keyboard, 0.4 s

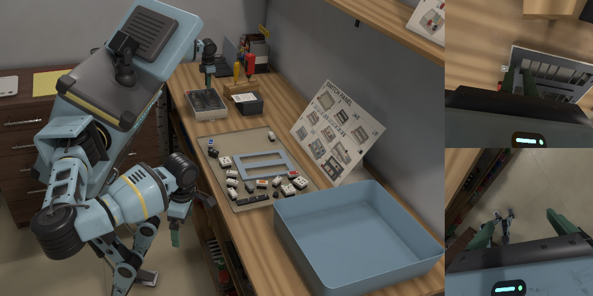R -81 833 761, 0 100 0, -21 0 -98, 110. L -41 943 1863, 0 100 1, 29 1 -96, 19. Base. Camera 1027, 2 59 81, 100 -4 0

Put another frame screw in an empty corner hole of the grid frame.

L> d19 r24 s85 e8
